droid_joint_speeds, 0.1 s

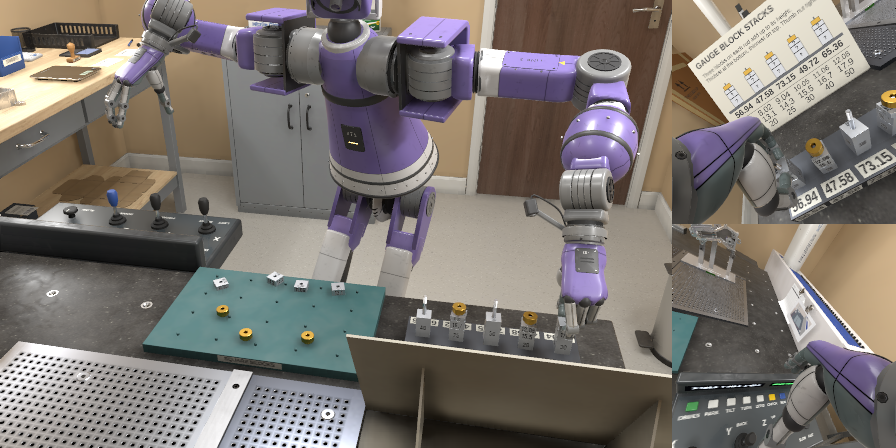R joints 117 97 -63 143 80 -90 62, 350 -333 272, 0 0 -100, 95 -30 0, 96, tips 15 -12 123, 21 106 124, 4 106 125, -13 107 122. L joints 105 106 -101 103 71 -36 29, 373 563 69, 0 -1 -100, -94 -35 0, 11, tips 17 -29 106, 18 -65 108, 6 -45 63, -10 -42 56. Torso joints 444. Camera 1225 640 695, -76 -44 -48, -50 87 -1

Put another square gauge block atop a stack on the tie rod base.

[0.00, 0.01, 0.00, 0.00, 0.00, 0.00, 0.00, 0.00, 0.000, 0.000, 0.000, 0.000, 0.000, 0.000, 0.000, 0.000, 0.000, 0.000, 0.000, 0.000, 0.01, 0.03, 0.07, 0.04, 0.04, -0.07, -0.04, 0.86, 0.000, 0.012, -0.002, 0.000, -0.010, -0.002, 0.000, 0.000, 0.000, 0.000, 0.000, 0.000, 0.000]
